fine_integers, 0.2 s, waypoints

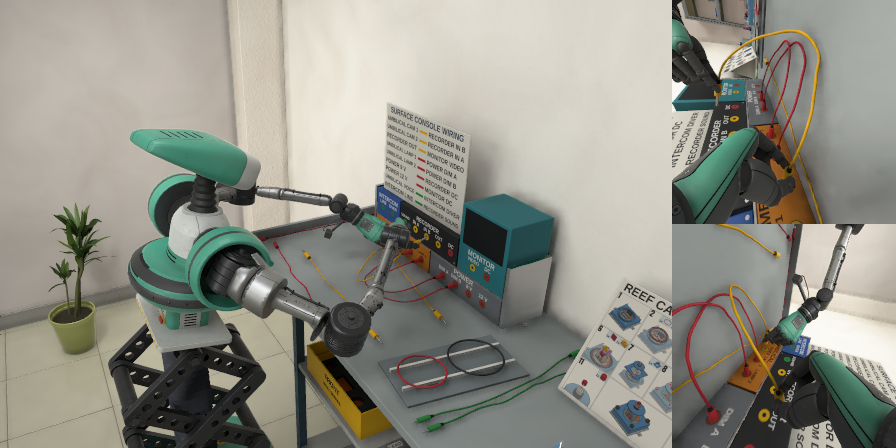R 647 -116 153, 86 9 -50, -11 99 -1, 3, tips 16 35 125, 15 59 126, 7 45 63, -10 43 56, -22 42 50. L 695 86 40, 72 3 -69, -4 100 0, 3, tips 14 -34 124, 16 -59 125, 7 -45 62, -10 -43 56, -22 -42 51. Base. Camera -276 -1354 948, 43 79 -43, 88 -47 0
64744,-11587,15334,-1207,20943,595,255,1563,3482,12455,1545,5949,12647,655,4525,6280,-1004,4338,5554,-2176,4186,5049,69534,8649,4012,-478,23346,212,330,1440,-3362,12430,1576,-5872,12495,690,-4513,6221,-1008,-4270,5574,-2196,-4204,5056,0,0,0

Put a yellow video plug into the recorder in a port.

64755,-11589,15329,-1207,20944,597,0,1710,4626,12126,1780,4718,12283,651,4530,6278,-1020,4368,5533,-2137,4184,5048,70126,8797,3965,-474,23345,219,23,1509,-4236,12170,1685,-5105,12292,686,-4519,6220,-1021,-4292,5556,-2158,-4204,5047,7,-22,2
